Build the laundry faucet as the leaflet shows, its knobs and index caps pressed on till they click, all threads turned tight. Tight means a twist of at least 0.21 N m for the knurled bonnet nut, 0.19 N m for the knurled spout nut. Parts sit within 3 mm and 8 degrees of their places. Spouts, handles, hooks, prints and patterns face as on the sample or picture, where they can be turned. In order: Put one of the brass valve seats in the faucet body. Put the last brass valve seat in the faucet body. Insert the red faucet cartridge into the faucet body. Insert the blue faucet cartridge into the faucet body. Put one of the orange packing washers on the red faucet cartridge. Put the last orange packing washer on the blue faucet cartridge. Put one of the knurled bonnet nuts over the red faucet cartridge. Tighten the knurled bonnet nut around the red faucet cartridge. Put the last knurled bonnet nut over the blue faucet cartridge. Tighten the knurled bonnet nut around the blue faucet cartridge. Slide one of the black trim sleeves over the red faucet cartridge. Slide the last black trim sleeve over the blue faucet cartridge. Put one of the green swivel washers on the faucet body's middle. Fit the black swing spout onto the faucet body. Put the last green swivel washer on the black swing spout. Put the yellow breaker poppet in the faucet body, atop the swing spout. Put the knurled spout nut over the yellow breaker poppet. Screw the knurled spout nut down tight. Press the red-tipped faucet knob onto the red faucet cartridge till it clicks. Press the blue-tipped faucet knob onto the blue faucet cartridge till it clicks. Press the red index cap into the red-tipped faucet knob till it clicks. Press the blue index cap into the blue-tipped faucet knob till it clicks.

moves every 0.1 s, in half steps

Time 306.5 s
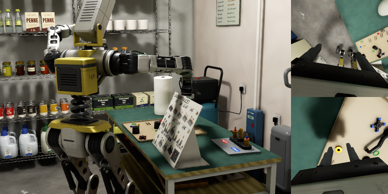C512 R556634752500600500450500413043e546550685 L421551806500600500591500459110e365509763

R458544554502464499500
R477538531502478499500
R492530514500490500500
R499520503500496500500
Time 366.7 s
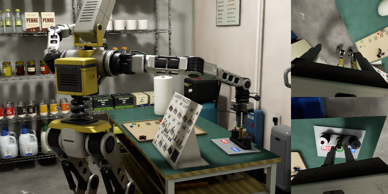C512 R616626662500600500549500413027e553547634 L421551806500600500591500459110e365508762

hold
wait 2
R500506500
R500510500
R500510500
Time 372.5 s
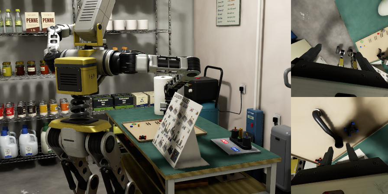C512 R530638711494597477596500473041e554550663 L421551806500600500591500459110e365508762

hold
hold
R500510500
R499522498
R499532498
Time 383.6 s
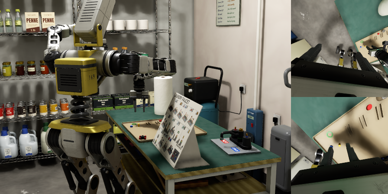C512 R486629763500600497600500496041e526556708 L421551806500600500591500459110e365508762

R454568535504522500500
R470566520504516500500
R487552510504510500500
R498536504
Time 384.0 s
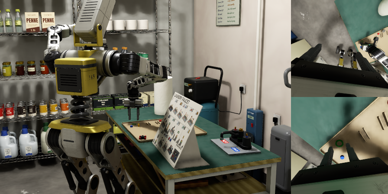C512 R478643768500600500598500483041e516564712 L421551807500600500591500459110e365508762

R500520500
R500510500500500500500
hold
hold
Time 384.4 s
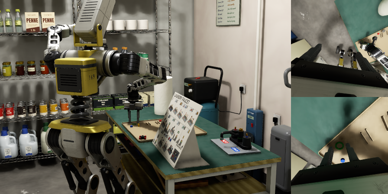C512 R478646768500600500598500482041e515565712 L421551806500600500591500459110e365508762

hold
R501508502
R501516502
R500518500
R500512500
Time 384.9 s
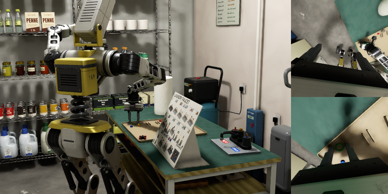C512 R478648769500600500598500482041e514567712 L421551807500600500591500459110e365508762

R500506500
hold
R500502500500500500460
hold
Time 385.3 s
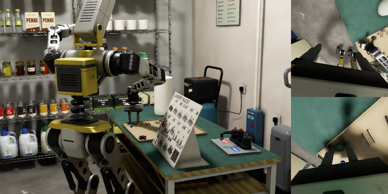C512 R478649769500600500598500482028e514567712 L421551806500600500591500459110e365508762

hold
hold
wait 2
R498488501
R502472499
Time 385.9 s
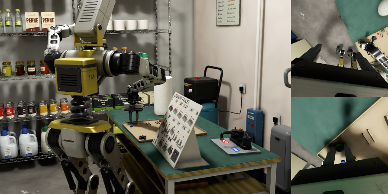C512 R478647769500600500598500482028e514567712 L421551807500600500591500459110e365508762

R513460490500502500500
R527458479500506500500
R547458462500508500500e559464471
R565460449500512500500
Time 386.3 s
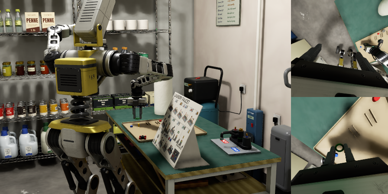C512 R486638763500600501597500478028e524560708 L421551807500600500591500459110e365508762

R576466440498514501500
R578472436498514501500
R578474436498516501500
R580476435497516499500
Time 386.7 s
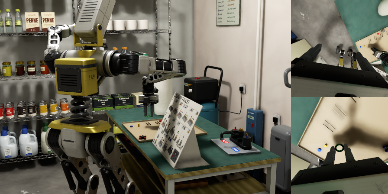C512 R504632749500600500594501466028e540555693 L421551806500600500591500459110e365508762

R580478435499514498500
R580480435500514500500
R581482437500516500500
R583482436498516501500e531476416
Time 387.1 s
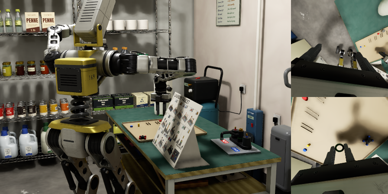C512 R522627735500600501590500456028e551551675 L421551806500600500591500459110e365508762

R582484434498514501500
R580484435499514498500
R580486435499514498500
R583486436500516500500
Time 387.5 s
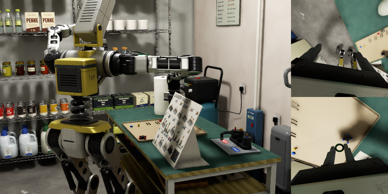C512 R540624720500600500584500446028e555547655 L421551806500600500591500459110e365509762

R582486434500516500500
R582488434499514498500
R583490436499514498500
R583490436500516500500
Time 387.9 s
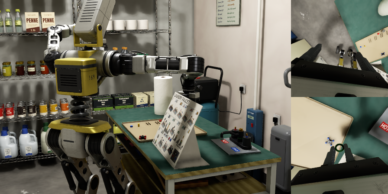C512 R558621706500600500577500436028e554546638 L421551807500600500591500459110e365509762

R582490434500516500500
R583492433500514500500
R582492434500514500500
R582492434499516498500
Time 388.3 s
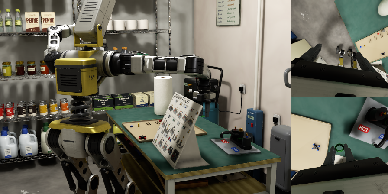C512 R577619692500600501569501428028e552545627 L421551806500600500591500459110e365509762

R582494434499516498500
R583496436500516500500
R582498434500514500500
R582500434499514498500
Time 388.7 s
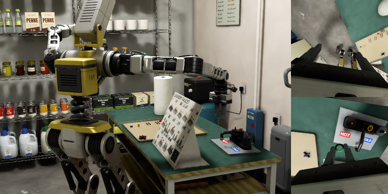C512 R595618677499600500560501420028e550545623 L421551806500600500591500459110e365509762

R582504434499516498500
R581508437499516498500
R572514445499512498500
R558520453499510498500e511502533
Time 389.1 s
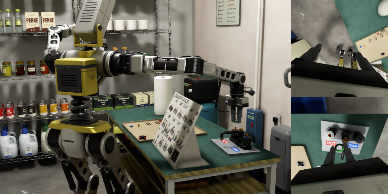C512 R612621664500600500552500414028e552546628 L421551806500600500591500459110e365509762

R536524471
R518524487500504500500
R507522496
R502512499
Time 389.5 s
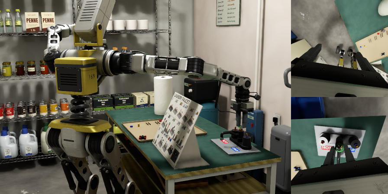C512 R615626662500600500549500413028e553547633 L421551806500600500591500459110e365508762

R500506500
R499504498
hold
hold
R500500500
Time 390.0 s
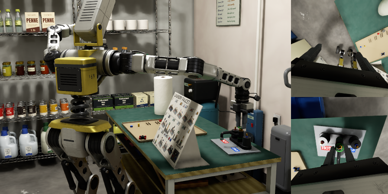C512 R615626662500600500549500413028e553548633 L421551806500600500591500459110e365508762

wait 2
R500506500
R500510500
R500510500
R500508500
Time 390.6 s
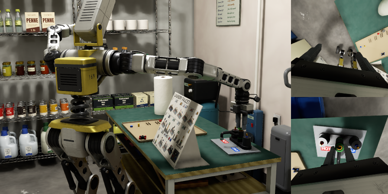C512 R615628662500600500549500413028e553548634 L421551806500600500591500459110e365508762

R500506500
hold
hold
hold
R500504500
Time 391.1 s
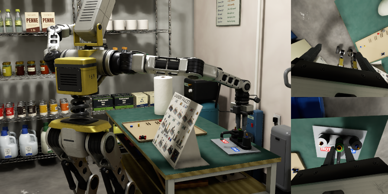C512 R615629661500600500549500413028e553549634 L421551806500600500591500459110e365508762

R500508500
R500508500
R500506500
R500504500
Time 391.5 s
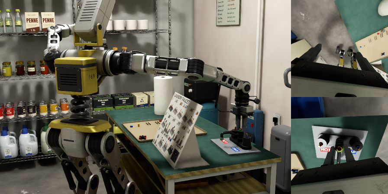C512 R615630662500600500549500413028e553549635 L421551806500600500591500459110e365508762

hold
hold
R500502500500500500510
hold
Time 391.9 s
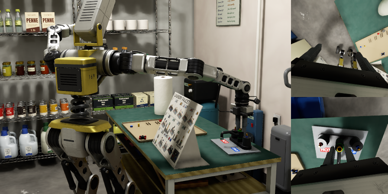C512 R615630662500600500549500413038e553549635 L421551806500600500591500459110e365508762

hold
hold
R500492500
R498478501
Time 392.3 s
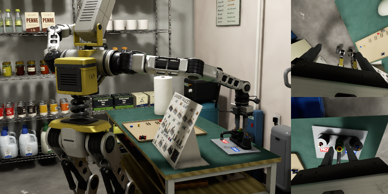C512 R615629662500600500549500413038e553549635 L421551807500600500591500459110e365508762

R486468511
R465464526
R443468542500500500484
R426478555
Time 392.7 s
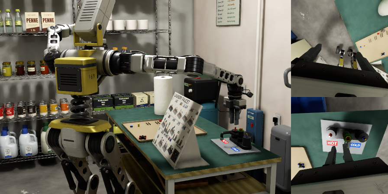C512 R606622668500600500549500413022e552545627 L421551806500600500591500459110e365508762

R416486563
R411490566
R411496566
R413498565
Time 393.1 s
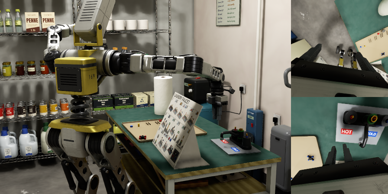C512 R587620682501600500549500413022e550544623 L421551806500600500591500459110e365508762

R411500566
R410502564
R411504566
R413506565
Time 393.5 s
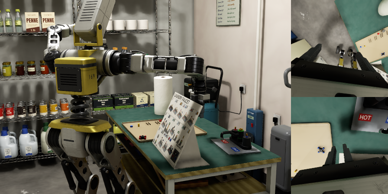C512 R567621696501600500549500413022e552545627 L421551806500600500591500459110e365508762

R413506565e515500547 Le502500499
R413506565e514500557
R415506564e512502563
R414510562e510504566
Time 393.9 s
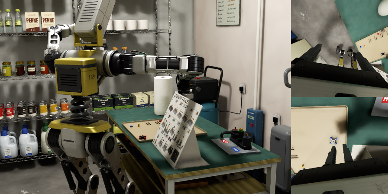C512 R547622710501600500549500413022e554546640 L421551807500600500591500459110e365508762

R413510565e506508576
R413512565e502510583
R413512565e496510589
R412514563e490512591
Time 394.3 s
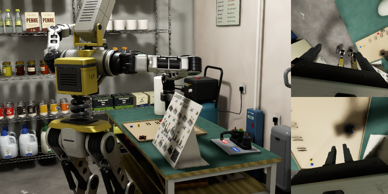C512 R528625724501600500549500413022e555548658 L421551806500600500591500459110e365508762

R414516562e482516593
R415516564e476512592
R416516565
R415518564
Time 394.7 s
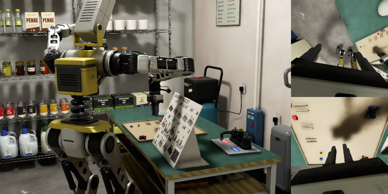C512 R509629738501600500549500413022e549551679 L421551807500600500591500459110e365508762

R415522561
R416528563
R423532558
R435536547
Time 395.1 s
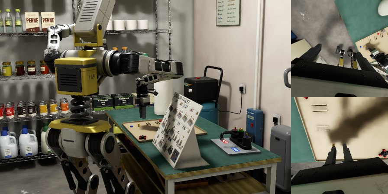C512 R491635751500600500549499413022e537557697 L421551807500600500591500459110e365508762

R454536533
R478532518
R492524507
R498514501
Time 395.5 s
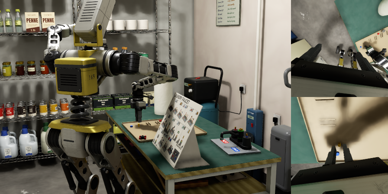C512 R486641754500600500549500413022e530562703 L421551806500600500591500459110e365508762

R500506500
hold
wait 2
R501508502
R501516502
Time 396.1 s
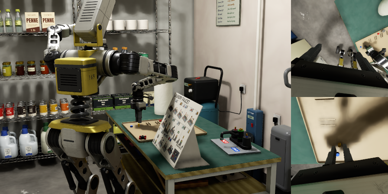C512 R486642754500600500549500413022e530563702 L421551806500600500591500459110e365508762

R500520500
R500516500
R500510500
hold
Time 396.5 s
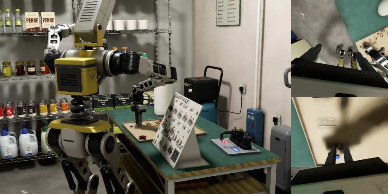C512 R486646754500600500549500413022e529564703 L421551806500600500591500459110e365508762

hold
R500500500500500500478
hold
hold
